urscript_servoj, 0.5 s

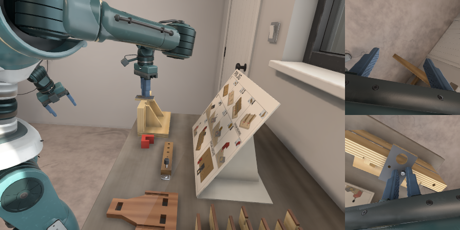R joints 80 18 -89 84 80 -87 79, 485 -40 977, 1 -1 -100, 22 98 -1, 15. L joints -8 76 -45 135 7 -61 145, 299 316 861, 49 9 -87, 83 -36 43, 88. Torso joints 485. Base. Camera -146 -682 1240, 73 57 -37, 63 -78 5
servoj([1.3896, 0.3115, -1.5568, 1.4678, 1.3945, -1.5153, 1.3821]) # right
rq_move(221) # right
servoj([-0.1367, 1.3266, -0.7825, 2.3511, 0.1193, -1.0703, 2.5354]) # left
rq_move(50) # left
set_torso([0.485])
set_base([0.000, 0.000, 0.0000])

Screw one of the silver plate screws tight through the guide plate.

servoj([1.4329, 0.3060, -1.6151, 1.4581, 1.4460, -1.4770, 0.3008]) # right
servoj([-0.1365, 1.3285, -0.7819, 2.3527, 0.1206, -1.0703, 2.5360]) # left
